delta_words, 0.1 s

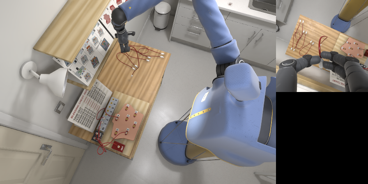R -87 1086 793, 14 99 0, -3 0 -100, 2, tips 0 -15 159, 15 5 161, -15 13 161. Base. Camera 2438, 0 93 38, 100 0 0

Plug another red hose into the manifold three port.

R right 0 tipaway 0 close 2t500507496i500495496m500493497 B500500500
